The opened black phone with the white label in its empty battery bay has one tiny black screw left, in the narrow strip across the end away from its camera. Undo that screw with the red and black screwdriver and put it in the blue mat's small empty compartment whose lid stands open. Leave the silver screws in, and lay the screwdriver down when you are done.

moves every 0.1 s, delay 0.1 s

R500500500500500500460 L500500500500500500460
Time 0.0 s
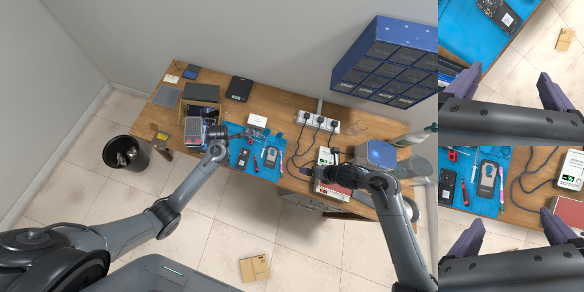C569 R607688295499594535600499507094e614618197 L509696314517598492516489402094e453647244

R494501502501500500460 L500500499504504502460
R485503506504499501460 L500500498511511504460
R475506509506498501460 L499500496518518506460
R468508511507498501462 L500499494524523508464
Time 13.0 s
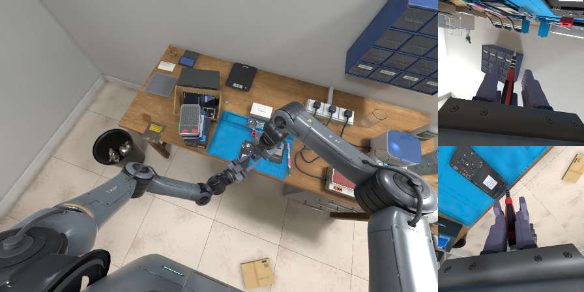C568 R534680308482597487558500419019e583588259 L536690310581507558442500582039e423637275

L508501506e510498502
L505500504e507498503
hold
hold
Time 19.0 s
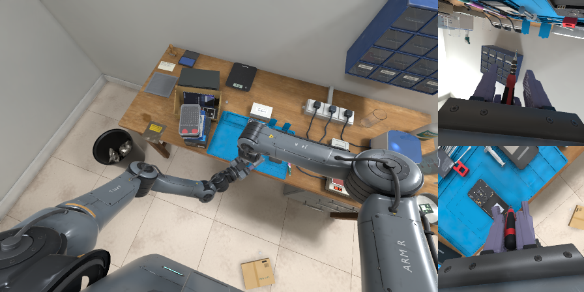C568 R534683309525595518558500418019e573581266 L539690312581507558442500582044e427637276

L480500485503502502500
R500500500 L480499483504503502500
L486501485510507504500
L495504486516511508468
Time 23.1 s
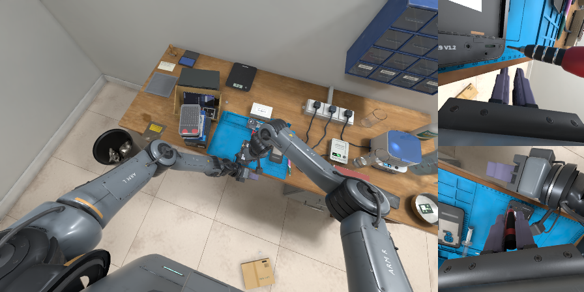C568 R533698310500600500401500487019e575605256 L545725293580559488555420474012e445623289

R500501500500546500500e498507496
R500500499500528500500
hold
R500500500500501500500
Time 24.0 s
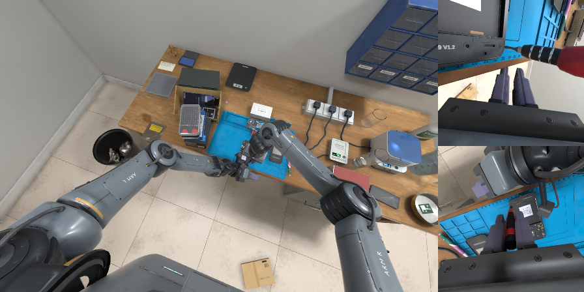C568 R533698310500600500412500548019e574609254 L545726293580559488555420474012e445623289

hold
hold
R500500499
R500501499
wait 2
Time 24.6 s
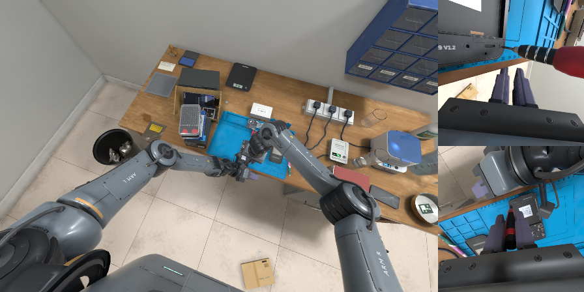C568 R533699310500600500412500548019e574609254 L545726293580559488555420474012e445623289

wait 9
R500502499
hold
R500503499
L500500499
hold
hold
hold
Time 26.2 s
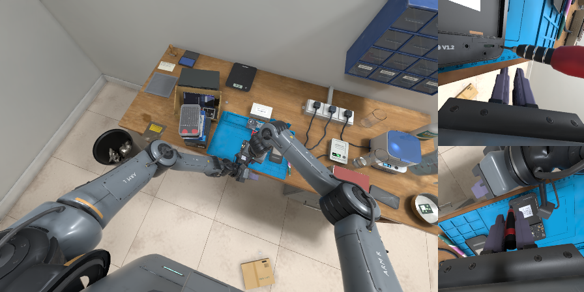C568 R533699310500600500412500548019e574609254 L545726293580559488555420474012e445623289

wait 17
R500503499500497500500
R501503499500484500500
R501503499500470500500
R501503499500464500500
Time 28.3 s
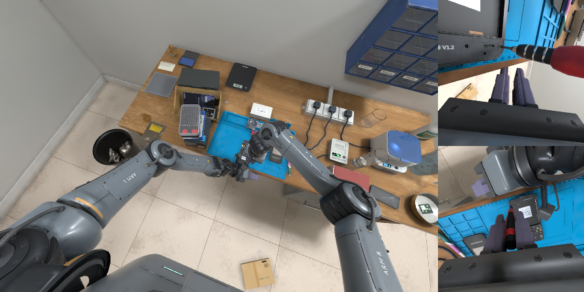C568 R533699310500600500408500539019e574608254 L545726293580559488555420474012e445623289

R500503499500465500500
R500503499500478499500
hold
hold
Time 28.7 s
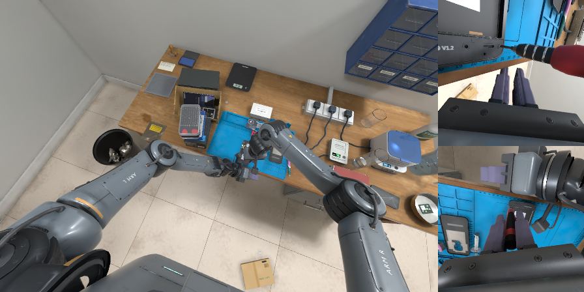C568 R533699310500600500400500494019e575606256 L545726293580559488554420474012e445623289

hold
hold
hold
hold
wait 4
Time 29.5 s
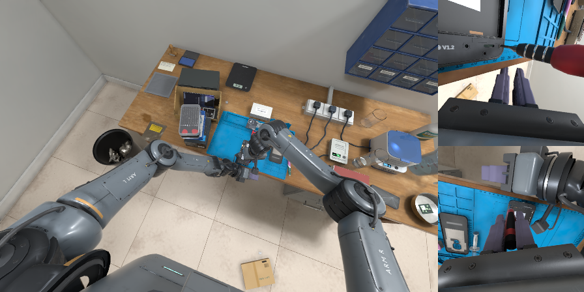C568 R533699310500600500400500493019e575606256 L545726293580559488555420474012e445623289

hold
hold
hold
hold
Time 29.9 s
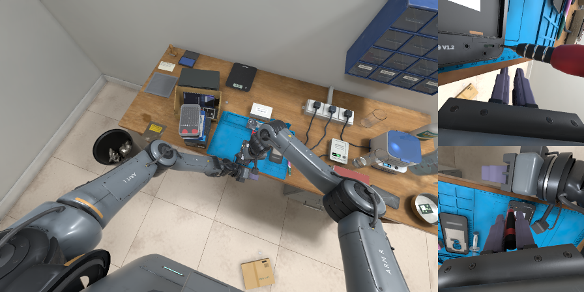C568 R533699310500600500400500493019e575606256 L545726293580559488555420474012e445623289

hold
hold
hold
hold
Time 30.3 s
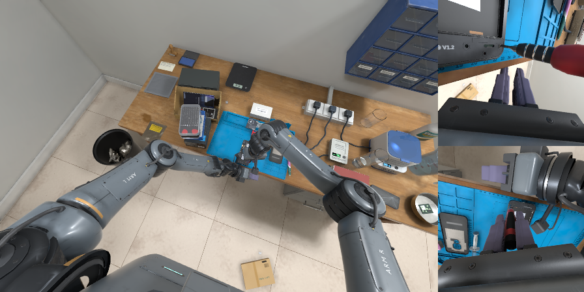C568 R533699310500600500400500493019e575606256 L545726293580559488555420474012e445623289

hold
hold
hold
hold
hold
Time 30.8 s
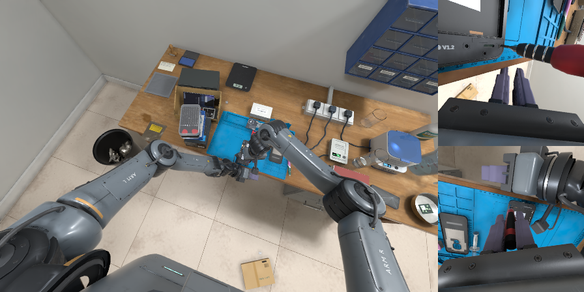C568 R533699310500600500400500493019e575606256 L545726293580559488555420474012e445623289

hold
hold
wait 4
R501503498500484500500
R501503498500468500500
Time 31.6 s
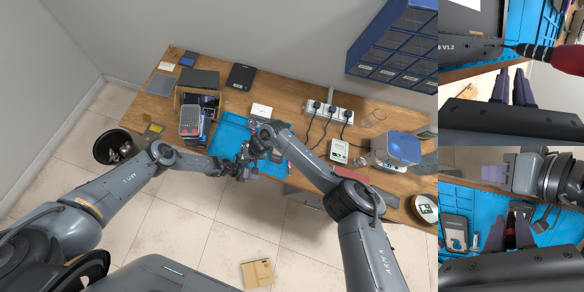C568 R533699310500600500400500490019e575606256 L545726293580559488555420474012e445623289

R501503498500463500500
R500503498499465500500e500490506
R500503498499478500500
hold
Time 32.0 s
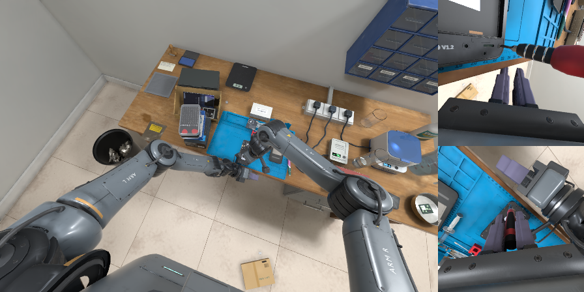C568 R533699310500600500418500443019e576602257 L545725293580559488554420474012e445623289

hold
hold
hold
hold
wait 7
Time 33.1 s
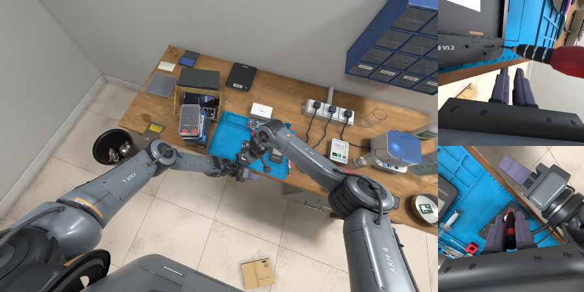C568 R533699310500600500419500441019e576601258 L545725293580559488555420474012e445623289

hold
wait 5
R500503498500484500500
R500504498500468500500
R500504498499463500500
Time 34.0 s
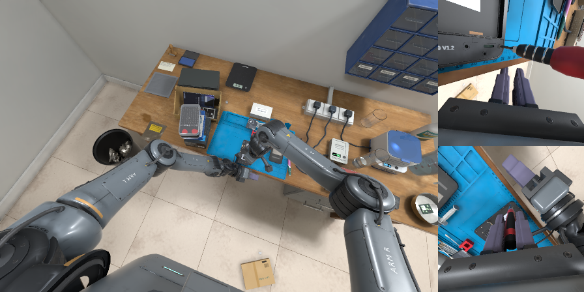C568 R533699310500600501430500428019e576601258 L545725293580559488555420474012e445623289

R500503498499465500500
R500503498500478500500
R500504498500492500500
hold
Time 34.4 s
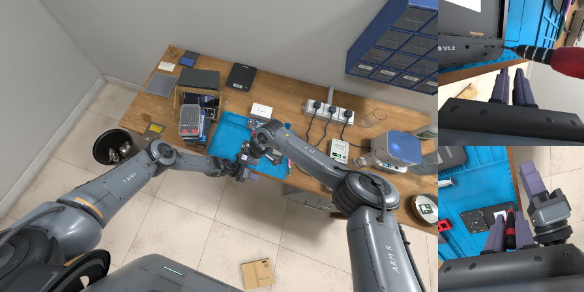C568 R533699310500600500464500407019e576598259 L545725293580559488555420474012e445623289

hold
hold
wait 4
R500503498500483500500
R500503498500468500500
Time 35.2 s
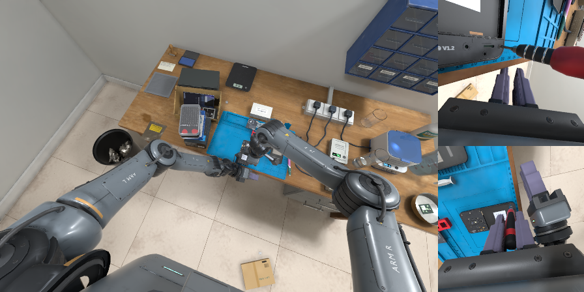C568 R533699310500600500464500407019e576598259 L545725293580559488555420474012e445623289

R500504498499463499500e496489506
R500504498499465499500e495490506
R500503498500478500500e497495504
R500504498500492500500
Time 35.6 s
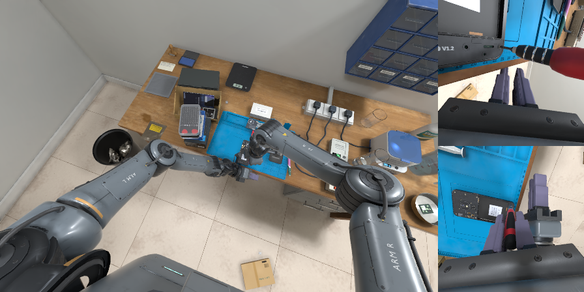C568 R533699310500600500514500401019e575593261 L545725293580559488555420474012e444623289

hold
hold
hold
hold
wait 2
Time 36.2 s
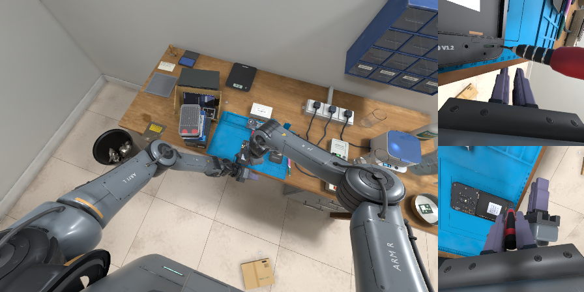C568 R533699310500600500520500402019e575593262 L545725293580559488555420474012e445623289

R501504498499484500500
R501504498499468500500
R500504498500463500500
R500504498500463500500
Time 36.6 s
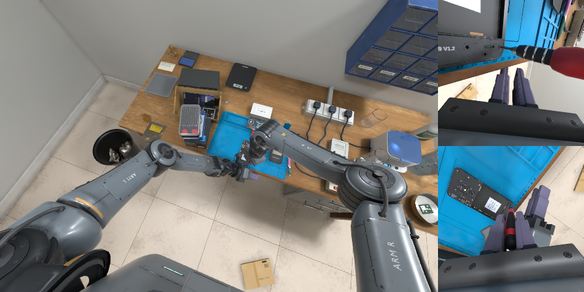C568 R533699310500600500549500413019e575591263 L545725293580559488555420474012e445623289

R500503498500462499500
R500504498500464499500
R500504498500478500500
hold
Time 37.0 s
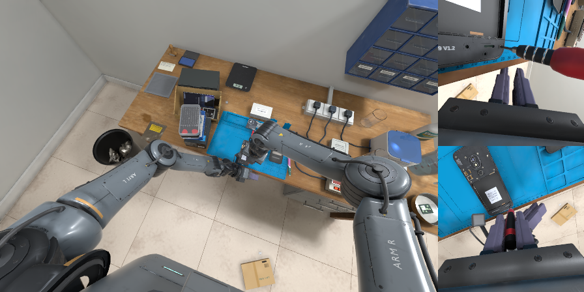C568 R533699310500600500586500449019e573587264 L545725293580559488555420474012e445623289

hold
hold
hold
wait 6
R500504498499484499500e493494504
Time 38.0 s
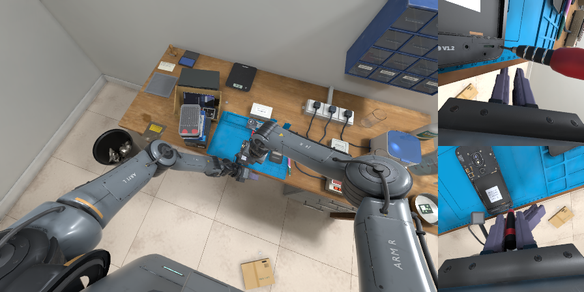C568 R533699310500600501587501451019e574587265 L545725293580559488555420474012e445623289

R500504499499468499500
R500504499500463500500
R501504498500462500500
R500504498500462500500e495495503
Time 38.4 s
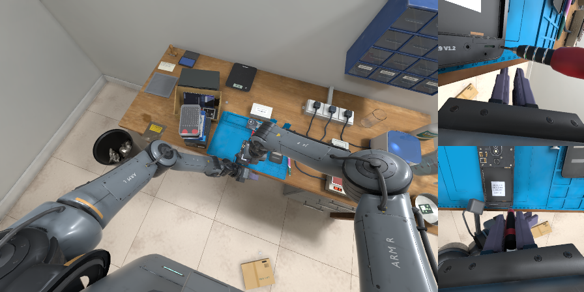C568 R533699310499600500600501493019e571583266 L545726293580559488555420474012e445623289

R500504498500465499500e496498502
R500504498500478499500e497500501
hold
hold
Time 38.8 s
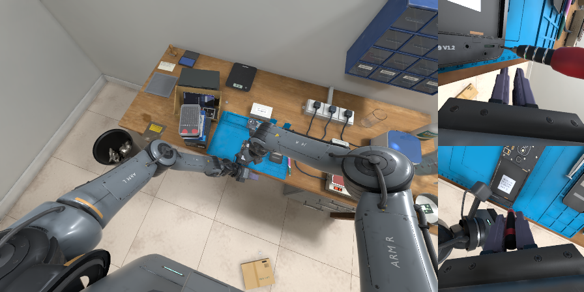C568 R533699310500600500594500533019e570580267 L545725293580559488555420474012e445623289

hold
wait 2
R501504499499484500500e500504499
R501504499499468500500e498503500
R501504498500463500500e501503499
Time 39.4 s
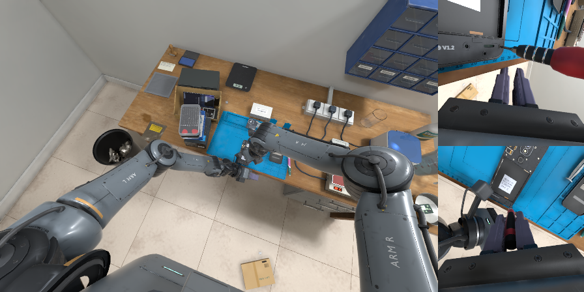C568 R533699310500600500590500543019e570581267 L545725293580559488554420474012e445623289

R500504498500462500500e499501500
R500504498500462500500e499501500
R500504498500465499500e499502499
R501504498500478499500e498502500
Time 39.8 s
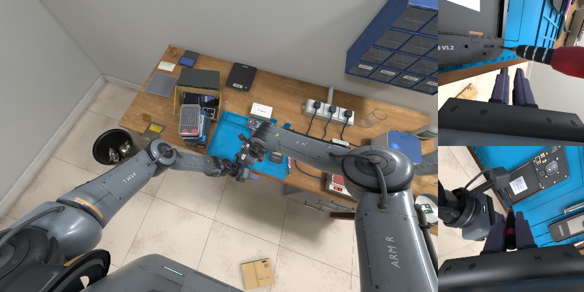C568 R533699310500600500553500585019e570580268 L545725293580559488555420474012e444623290

Re499503500
hold
hold
hold
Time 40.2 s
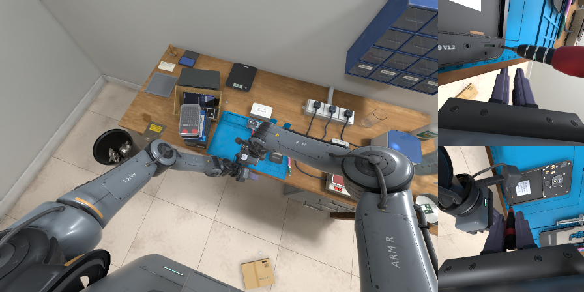C568 R533699310500600500536500593019e570580267 L545725293580559488555420474012e445623290

hold
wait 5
R501504499500484500500e500503499
R501504499500468500500e499502500
R500504499500463500500e499502500
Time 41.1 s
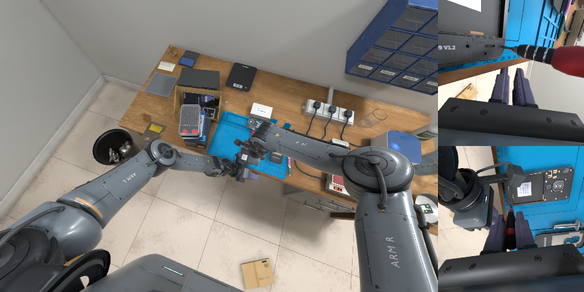C568 R533699310500600500520500598019e570581267 L545725293580559488555420474012e445623289

R500504499500463499500e496498501
R500504498500462499500e493494503
R500504498500465500500
R501504499500478500500
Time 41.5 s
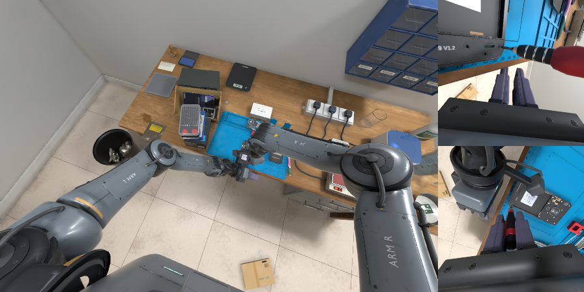C568 R533699310500600500465500594019e569579268 L545725293580559488555420474012e445623289

hold
hold
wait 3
R500502499
R500500500500502500500
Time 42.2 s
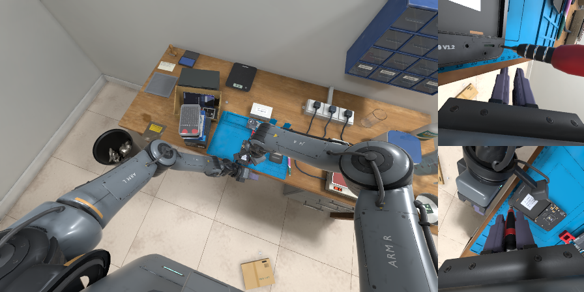C568 R533699310500600500454500589019e568577269 L545725293580559488555420474012e445623289

R499499500500511500500
R499498501500524500500
R500498501500539500500
R500499500500550500500
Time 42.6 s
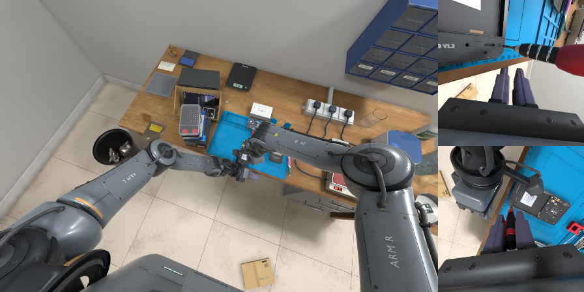C568 R533698310500600500478500598019e569578268 L545725293580559488555420474012e445623290

R500500500500554500500
R500500500500555500500
R501500500500555500500
R501500500500555500500
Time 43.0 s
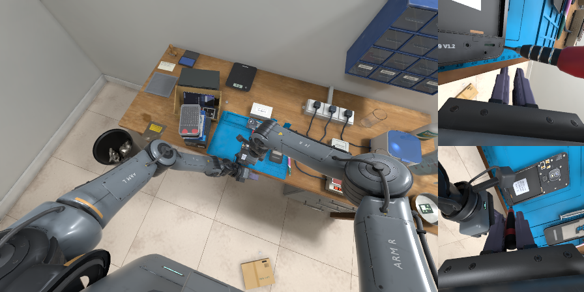C568 R533698310500600500557500582019e573585265 L545725293580559488555420474012e445623290

R500501500500555500500
R500501500500555500500
R500500500500555500500
R501500500500555500500
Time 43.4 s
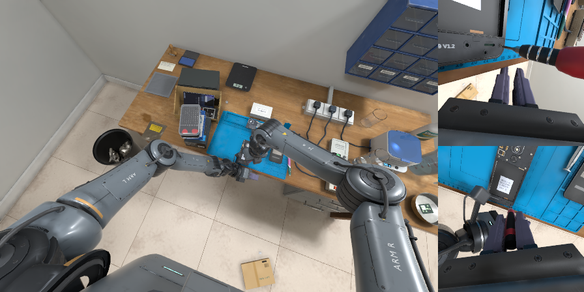C568 R533698310500600500599500511019e575593262 L545725293580559488555420474012e445623289

R500500500499555500500
R500500500499555500500
R499500500500555500500
R500500500500555500500
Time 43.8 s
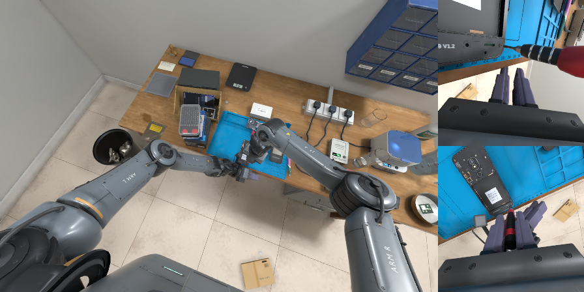C568 R533698310500600500574500433019e576599259 L545725293580559488555420474012e445623289

R500500499500555500500
R500500500500555500500
R500500500500555500500e497508497
R500500500499555500500e498501500
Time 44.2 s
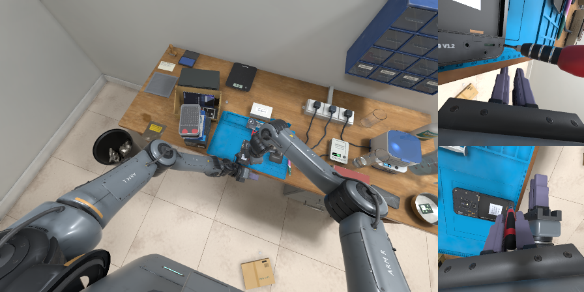C568 R533698310500600500499500400019e576606255 L545725293580559488555420474012e445623289

R500500500500555500500e499500501
R500500500500555500500e500501500
R499500500500555500500e499500501
R499501500500556500500e499502500
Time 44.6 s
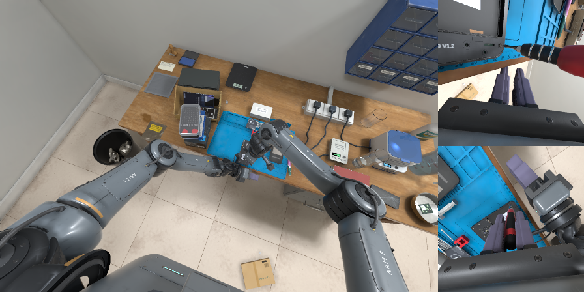C568 R533698310500600500425500434019e575606255 L545725293580559488555420474012e445623289

R499501501500556500500e499501500
R500501500500554500500
R500500500500545500500
R500501499500535500500
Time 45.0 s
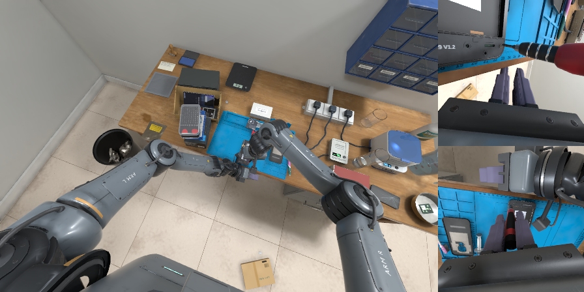C568 R533698310500600500401500510019e574607255 L545725293580559488555420474012e445623290

R500500500500520500500
hold
hold
hold
R500501500
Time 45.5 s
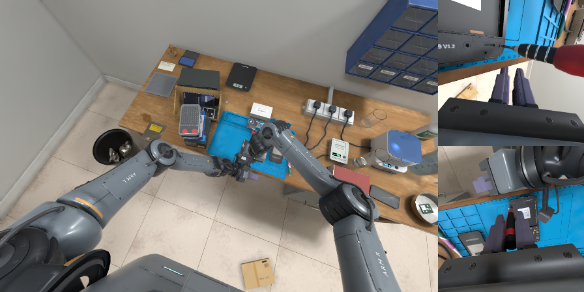C568 R533699310500600500406500534019e574610254 L545725293580559488555420474012e445623290

hold
R500502499
R501504498500497500500
R501504498500484500500e503495502
R501504498500470500500
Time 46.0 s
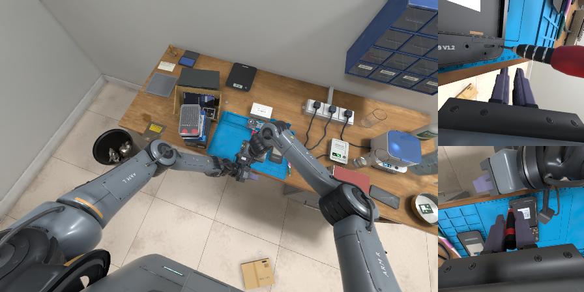C568 R533699310500600500404500529019e574610253 L545725293580559488555420474012e445623289

R501504498500464500500
R501504498500463500500
R501504498500463499500
R500504498500465499500
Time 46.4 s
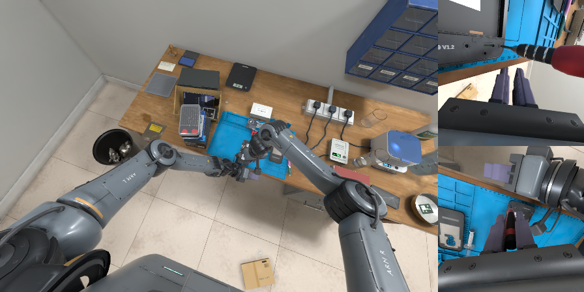C568 R533699310499600500403499477019e575606255 L545725293580559488554420474012e445623289

R501504498500478500500
R501504498500492500500
hold
hold
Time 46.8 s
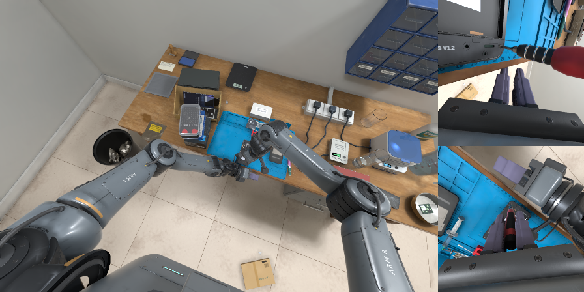C568 R533699310499600501412500452019e576604256 L545725293580559488555420474012e445623289

hold
R500504498499497500500
R501504498499484500500
R501504498500470499500
R501504498500464499500e500490505
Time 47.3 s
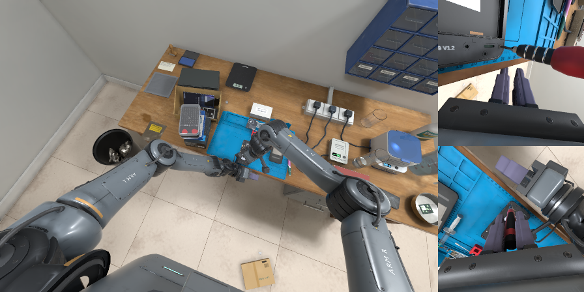C568 R533699310499600500418499443019e576604256 L545725293580559488555420474012e445623289

R501504498500462500500e499489507
R501504498500462500500
R501504498500462499500
R500504498500462499500
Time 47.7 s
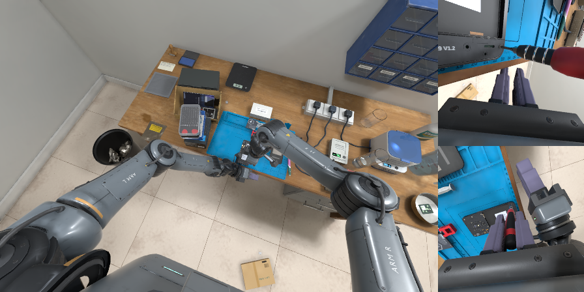C568 R533699310499600500460500408019e576599259 L545725293580559488555420474012e445623289

R501504498500465499500
R501504498500478500500
hold
hold
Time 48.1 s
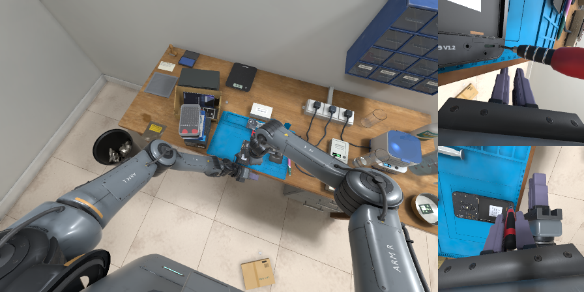C568 R533699310499600500506500400019e576596260 L545725293580559488555420474012e445623289

hold
hold
hold
hold
hold
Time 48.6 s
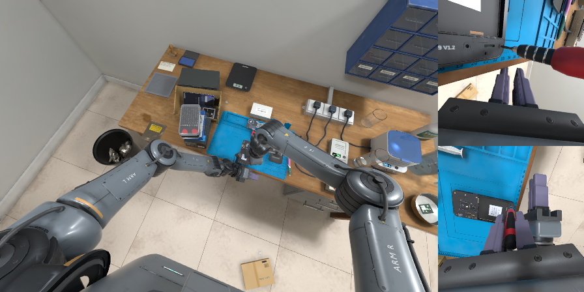C568 R533699310499600500507500400019e576596260 L545725293580559488555420474012e445623289

R500504498500484499500
R500504499500468499500
R501504499499462499500
R501504499500462500500
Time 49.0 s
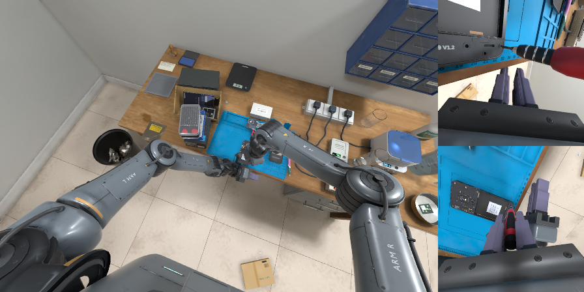C568 R533699310500600500530500405019e576594261 L545725293580559488555420474012e445623289

R501504498500462500500e496489506
R501504498500462500500e496487506
R500504499500462499500
R500504499500465499500
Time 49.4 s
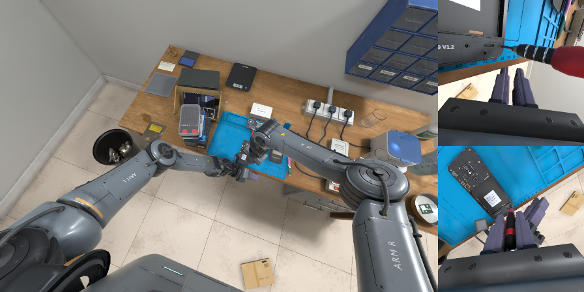C568 R533699310499600500577501436019e574589264 L545725293580559488554420474012e445623289

R500504498500478499500
R501504498
hold
hold
